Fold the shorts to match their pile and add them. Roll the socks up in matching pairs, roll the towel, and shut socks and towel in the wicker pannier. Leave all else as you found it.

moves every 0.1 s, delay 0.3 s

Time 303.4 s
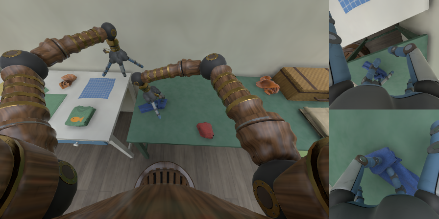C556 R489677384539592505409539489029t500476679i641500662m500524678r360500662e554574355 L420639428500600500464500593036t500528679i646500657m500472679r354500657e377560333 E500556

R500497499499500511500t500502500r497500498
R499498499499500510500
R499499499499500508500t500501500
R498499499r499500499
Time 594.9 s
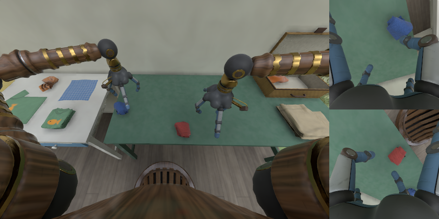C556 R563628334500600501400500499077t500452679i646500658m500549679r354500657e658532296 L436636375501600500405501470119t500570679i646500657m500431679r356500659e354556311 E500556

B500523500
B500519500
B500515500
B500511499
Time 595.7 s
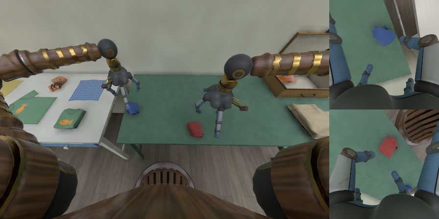C556 R563628334500600501400500499077t500452679i646500658m500549679r354500657e657532296 L436636375501600500405501470119t500570679i646500657m500431679r356500659e354556311 E500556

hold
hold
hold
R496510497500498500500t500497500m500502500 L500508497500498500500t500497500m500503500r498500498
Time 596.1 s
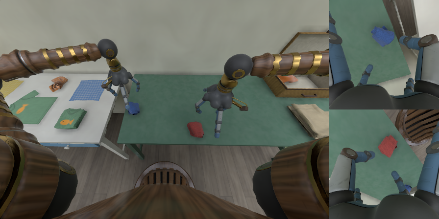C556 R563628334500600501400500499077t500452679i646500658m500549679r354500657e657532296 L436636375501600500405501470119t500570679i646500657m500431679r356500659e354556311 E500556

R493520495500496500500t500492500m500508500 L501517495500497500500i499500500
R491524496500495500500t500487500m500513500 L501521494500497500500t500494500i497500503m500509499r501500501
R492523496500496500500t500484500m500517500 L501519495500496500500t500499500i500500499m500501500r498500498
R492523495500496500500t500484500m500516500e494514516 L500519495500496500500t500496500i499500501m500506500r498500498e501510502
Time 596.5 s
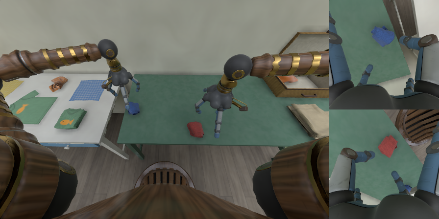C556 R562629333499600501400499498078t500451679i646500658m500549679r354500657e657533297 L436637375501600500405501469119t500569679i646500657m500431679r356500659e354557311 E500556

R494524495500495500500e493513515 L501520495500496500500t500501500i501500499m500498500r497500497e501509502
R495524496500495500500 L501520495501496500500i505500496r496500496
R496524497500496500500 L500520496500497501500i505500496m500497500
R497524498501496499500 L500520497500497501500i502500498
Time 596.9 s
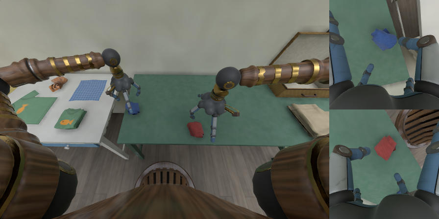C556 R559639332499600500400499493107t500436679i646500658m500563679r354500657e655540304 L437645373501600500407501464110t500565679i644500659m500436679r357500660e353562311 E500556

R498524498501496500500m500501500 L501520498500497500500r497500497
R499524499500497500500 L500520499i500500499
R500524499 L500520499500499500500i503500498
R500524499 L500519499i504500496r497500497e502509502
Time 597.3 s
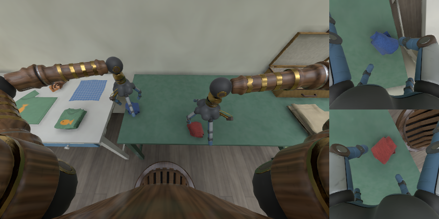C556 R557651331500600500401500485123t500428679i646500658m500571679r354500657e653548309 L437656372500600500409500458111t500566679i646500658m500435679r357500661e354567311 E500556

R500524499 L500520498i503500497
R500524499e498517505 L501520499
R500524499e496516506 L500520499r497500497
R500524499 L500520499
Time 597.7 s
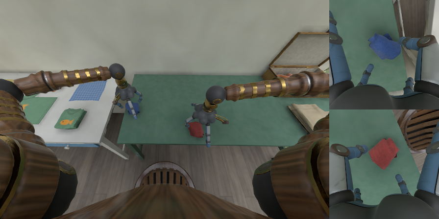C556 R557662331500600500402500482123t500428679i646500658m500571679r354500657e653556311 L437665372500600499410500457112t500566679i645500658m500435679r358500662e355572312 E500556

R500525499 L500521499r497500497
R500525499 L500522499r497500497
R500522498 L500521499r497500497
R501513499 L500513499r497500497
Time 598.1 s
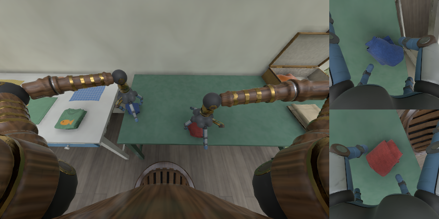C556 R556672331500600500402500482123t500428679i646500658m500571679r354500657e651564313 L437673372500600499410500457112t500566679i646500657m500435679r360500663e356578312 E500556

Lr496500496
hold
L500500498r494500495
R500500499t500502500m500498500 Lt500498500m500502500r491500492
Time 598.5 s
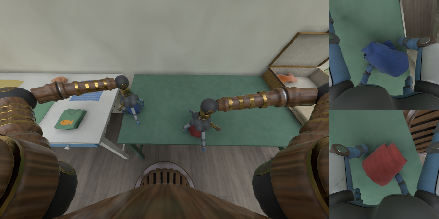C556 R556682330500600500402500482123t500428679i646500658m500571679r354500657e651571313 L437683372500600499410500457112t500566679i646500657m500435679r362500665e357583312 E500556

Rt500507500m500493500 Lt500493500m500507500r491500492
Rt500512500m500488500 L501500499501500500500t500488500m500512500
Rt500512500m500488500 Lt500488500m500512500
Rt500512500m500488500 Lt500488500m500512500
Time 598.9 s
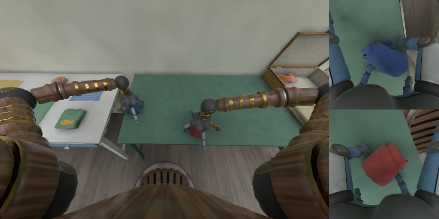C556 R557683331500600500402500482124t500428679i646500658m500572679r354500657e651571313 L437683372500600500410500457112t500566679i646500657m500434679r362500665e356583312 E500556

Rt500512500m500488500 Lt500488500m500512500
Rt500512500m500487500 L500499500t500488500m500512500
R501500499t500513500m500487500 Lt500488500m500512500
Rt500513500m500487500 Lt500488500m500512500
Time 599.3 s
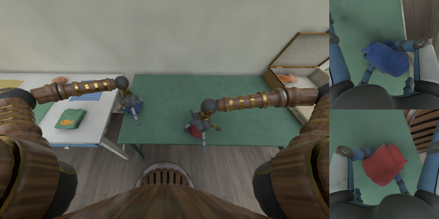C556 R557683331500600500402500482098t500442679i646500658m500560679r354500657e651571313 L437683372500600501410500457086t500552679i646500657m500446679r359500662e356584312 E500556

Rt500513500m500487500 Lt500488500m500512500
Rt500512500m500487500 Lt500490500m500513500
Rt500506500m500488500 L500500500t500494500m500506500
Rt500504499m500494499 Lt500496500m500506500
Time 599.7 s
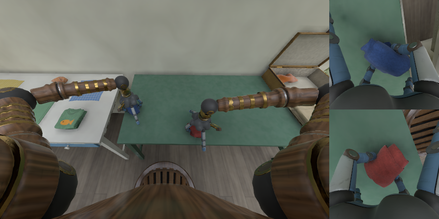C556 R557683331500600500402500482068t500458679i646500658m500546679r354500657e651571313 L437683372500600501410500457058t500537679i646500657m500460679r359500662e356583312 E500556

Rt500502499 Lt500496499i499500501m500505498r496500496
Rt500506498i498500501m500494497r502500502 Lt500493497i493500506m500510496r499500499
Rt500507498i494500505m500492497r506500505 Lr503500502
Ri492500507r508500506 Li492500506m500506498r504500503
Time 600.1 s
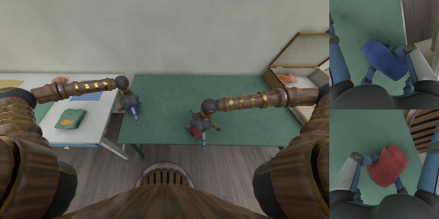C556 R557683331500600500402500482046t500468679i646500658m500534680r354500657e651571313 L437683372500600501410500457039t500528679i646500657m500469680r359500662e356584312 E500556

Ri494500505r508500506 Li492500506m500502499r503500502
R501499499t500496502i505500496m500502502r496500497 Lt500499500i492500506
Rt500494502i505500496r492500494 Li492500505
Rt500494502i505500496m500503503r493500495 Lt500500501i495500503m499500500r494500496
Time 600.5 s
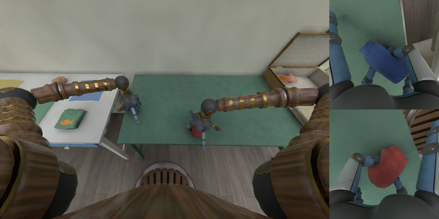C556 R557683330500600500402500482035t500474678i639500663m500529677r358500660e651571313 L437683372500600500410500457027t500523677i640500662m500476677r364500666e356584312 E500556

Rt500498500i505500495r497500497 Li499500500m500499501r493500495
Ri505500496 Lt500501500i504500498r492500494
Rt500501500i505500496m500501500 Li506500497r493500495
Rt500501500r495500496 Li506500496r495500496
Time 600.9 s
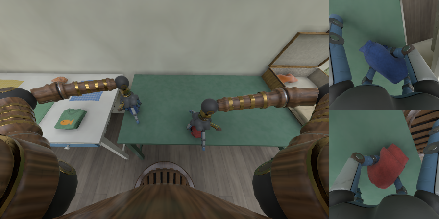C556 R557683330500600500402500482041t500470679i641500662m500530679r355500658e651571313 L437683372500600501410500457027t500523678i630500669m500476677r369500670e356584312 E500556

Ri503500497r495500496 Li504500496r495500496
Li506500495m500499500
Rm500500499 Lt500500501r497500497
Li509500493
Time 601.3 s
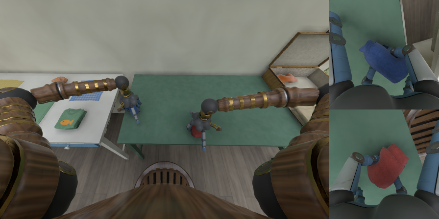C556 R557683331500600500402500482041t500470679i645500658m500530679r358500661e651571313 L437683372500600501410500457030t500524678i637500666m500475678r361500664e356584312 E500556

hold
hold
hold
Li501500499r495500496
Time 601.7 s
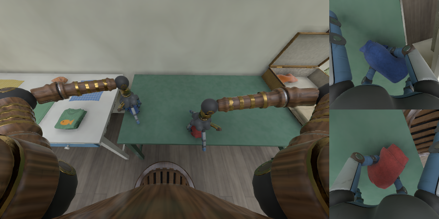C556 R557683331500600500402500482041t500470679i646500657m500530679r354500658e651571313 L437683372500600501410500457031t500524679i641500662m500473678r360500663e356584312 E500556

hold
hold
Rm500499500 Lr497500497
hold
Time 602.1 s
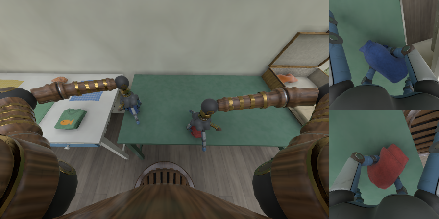C556 R557683331500600500402500482041t500470679i646500657m500530678r354500657e651571313 L437683372500600501410500457031t500524679i643500660m500473678r360500663e356584312 E500556

hold
Rt500501499
hold
hold
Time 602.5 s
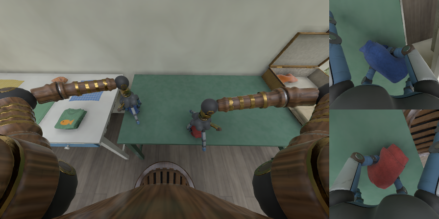C556 R557683331500600500402500482041t500470679i646500657m500530678r354500657e651571313 L437683372500600501410500457031t500524679i644500660m500473678r359500662e356584312 E500556

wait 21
Rt500503500m500497500 Lt500498499i499500500m500503499
Rm500496500 Lt500496498i496500503m500507498r499500499
Rt500504500m500496500 Li492500506r503500502
Rt500504500m500495500 Lt500496498i492500506r505500504
Rt500504500m500495500 Li492500506m500504498r504500503
Rt500504500m500495500 Li492500505r502500501
Rt500505500m500494499 Li492500505
